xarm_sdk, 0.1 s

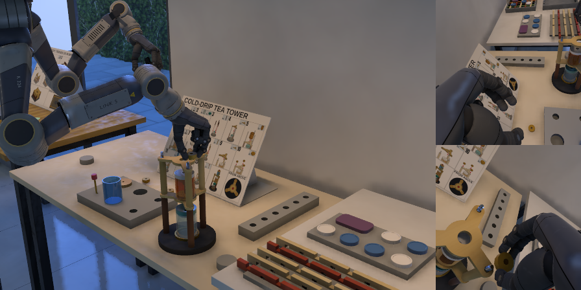R 476 -317 288, 0 0 -100, 95 32 0, 20, tips 15 29 124, 24 64 125, 6 63 125, -10 42 56, -22 42 51. L 463 158 396, -24 -35 -91, -82 58 0, 32, tips 15 -24 124, 24 -70 125, 6 -70 125, -10 -40 66, -21 -39 60. Base. Camera 130 -1524 772, 31 89 -35, 94 -33 -2
right.set_servo_cartesian([475.8, -317.2, 288.2, 179.8, -0.1, 108.5])
right.set_gripper_position(174)
right.move_thumb(14.8, 29.0, 123.9)
right.move_index(23.9, 63.7, 125.4)
right.move_middle(6.3, 63.5, 125.2)
right.move_ring(-10.0, 42.2, 56.0)
right.move_little(-21.9, 42.0, 50.8)
left.set_servo_cartesian([463.1, 157.7, 396.2, -179.9, -25.1, -125.3])
left.set_gripper_position(280)
left.move_thumb(14.7, -23.5, 124.2)
left.move_index(23.6, -70.2, 125.5)
left.move_middle(6.1, -70.1, 124.7)
left.move_ring(-9.8, -40.1, 65.9)
left.move_little(-21.2, -38.8, 59.7)
base.move(0.0, 0.0, 0.0)

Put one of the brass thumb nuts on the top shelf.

right.set_servo_cartesian([474.7, -316.4, 288.5, 179.8, -0.1, 108.4])
right.set_gripper_position(44)
right.move_thumb(16.7, 42.7, 120.1)
right.move_index(22.7, 56.1, 123.2)
right.move_middle(5.8, 57.2, 122.8)
right.move_ring(-10.2, 42.4, 55.9)
right.move_little(-21.4, 41.6, 51.1)
left.set_servo_cartesian([463.0, 157.7, 396.1, -179.9, -25.2, -125.3])
left.set_gripper_position(283)
left.move_index(23.7, -71.0, 125.4)
left.move_middle(6.1, -69.5, 124.7)
left.move_ring(-9.9, -40.3, 65.4)
left.move_little(-20.9, -38.8, 59.7)
base.move(-0.1, 0.0, 0.0)
